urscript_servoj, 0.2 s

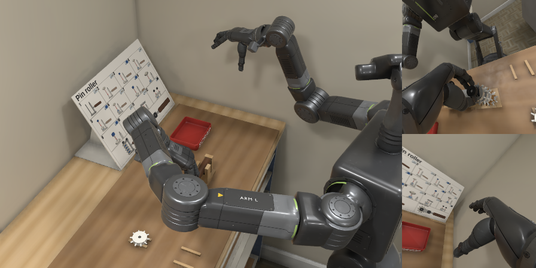R joints 67 13 -17 100 14 -102 18, 597 -183 331, 38 0 -92, 92 0 38, 96, tips 15 -12 123, 21 106 124, 4 106 125, -13 107 122, -28 104 102. L joints 101 39 -100 71 132 -104 -112, 456 229 157, 0 0 -100, 84 55 0, 22, tips 15 -28 125, 24 -65 126, 6 -65 125, -10 -40 66, -22 -39 59. Torso joints 319. Base. Camera -148 914 1100, 47 -61 -64, -78 -62 1
servoj([1.1664, 0.2214, -0.2919, 1.7493, 0.2437, -1.7782, 0.3227]) # right
rq_move(0) # right
set_thumb([0.015, -0.012, 0.123]) # right
set_index([0.021, 0.106, 0.124]) # right
set_middle([0.004, 0.106, 0.125]) # right
set_ring([-0.013, 0.107, 0.122]) # right
set_little([-0.028, 0.104, 0.102]) # right
servoj([1.7549, 0.6801, -1.7418, 1.2423, 2.3024, -1.8086, -1.9462]) # left
rq_move(197) # left
set_thumb([0.015, -0.028, 0.125]) # left
set_index([0.024, -0.065, 0.126]) # left
set_middle([0.006, -0.065, 0.125]) # left
set_ring([-0.010, -0.040, 0.066]) # left
set_little([-0.022, -0.039, 0.059]) # left
set_torso([0.319])
set_base([0.000, 0.000, 0.0000])

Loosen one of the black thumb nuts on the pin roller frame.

servoj([1.1634, 0.2218, -0.2922, 1.7513, 0.2431, -1.7776, 0.3231]) # right
servoj([1.7552, 0.7821, -1.7301, 1.3380, 2.3259, -1.6328, -1.6830]) # left
rq_move(243) # left
set_thumb([0.017, -0.043, 0.120]) # left
set_index([0.022, -0.059, 0.124]) # left
set_middle([0.006, -0.061, 0.123]) # left
set_ring([-0.010, -0.040, 0.063]) # left
set_little([-0.021, -0.039, 0.057]) # left
set_torso([0.320])
set_base([0.000, 0.000, -0.0001])
